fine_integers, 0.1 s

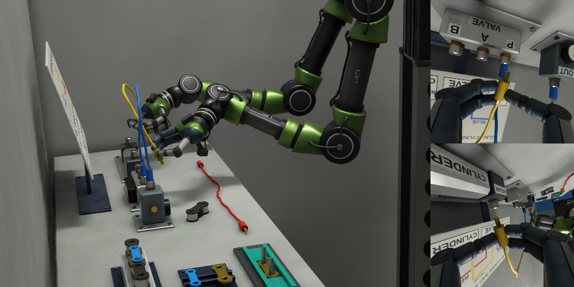R 698 42 125, 24 92 -30, -95 28 10, 10, tips 0 -14 128, 12 11 129, -12 14 129. L 630 297 127, 83 38 -41, -44 90 -7, 7, tips 0 11 127, 12 -14 131, -12 -13 130. Base. Camera 368 2019 648, 6 -96 -28, -100 -5 -6
69774,4189,12471,-11361,16404,9586,963,0,-1407,12773,1151,1121,12944,-1152,1412,12947,62983,29739,12651,-4968,19387,2242,695,0,1073,12682,1151,-1402,13121,-1152,-1263,13043,0,0,0

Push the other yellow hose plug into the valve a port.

70766,7749,12385,-10137,15422,10753,0,0,-256,12123,1152,122,12346,-1152,122,12239,65696,27792,12545,-5925,16646,2070,0,0,224,12222,1152,-257,12469,-1151,-454,12546,-1,0,0
